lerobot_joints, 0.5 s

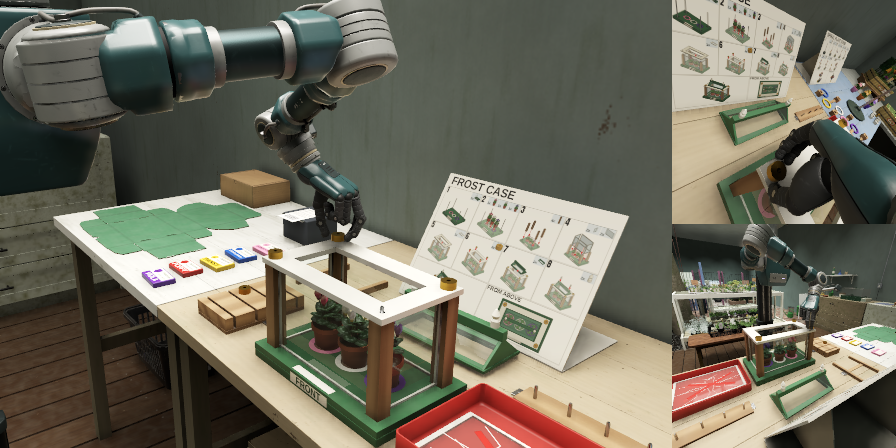R joints 98 16 -119 99 -110 91 -37, 534 -46 216, 1 0 -100, 54 -84 0, 30, tips 15 24 124, 24 69 126, 7 70 125, -10 41 64, -22 40 58. Torso joints 860. Base. Camera -139 -849 565, 61 73 -30, 77 -64 1
{"j1.pos": 98.2, "j2.pos": 15.8, "j3.pos": -119.1, "j4.pos": 98.6, "j5.pos": -110.2, "j6.pos": 91.2, "j7.pos": -36.8, "grip.pos": 32, "thumb_x.pos": 14.7, "thumb_y.pos": 24.1, "thumb_z.pos": 124.2, "index_x.pos": 23.9, "index_y.pos": 69.5, "index_z.pos": 125.6, "middle_x.pos": 6.5, "middle_y.pos": 69.6, "middle_z.pos": 125.5, "ring_x.pos": -9.8, "ring_y.pos": 40.7, "ring_z.pos": 64.2, "little_x.pos": -21.7, "little_y.pos": 39.8, "little_z.pos": 57.7, "t1.pos": 860.5, "forward.pos": 0.0, "left.pos": 0.0, "turn_left.pos": 0.0}

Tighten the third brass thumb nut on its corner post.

{"j1.pos": 103.8, "j2.pos": 31.4, "j3.pos": -127.7, "j4.pos": 113.5, "j5.pos": -136.3, "j6.pos": 55.1, "j7.pos": -81.1, "grip.pos": 27, "thumb_x.pos": 14.7, "thumb_y.pos": 25.1, "thumb_z.pos": 125.0, "index_x.pos": 23.9, "index_y.pos": 66.2, "index_z.pos": 125.6, "middle_x.pos": 6.5, "middle_y.pos": 67.3, "middle_z.pos": 125.5, "ring_x.pos": -9.8, "ring_y.pos": 40.7, "ring_z.pos": 66.2, "little_x.pos": -20.8, "little_y.pos": 38.8, "little_z.pos": 60.1, "t1.pos": 860.9, "forward.pos": 0.1, "left.pos": 0.1, "turn_left.pos": 0.0}
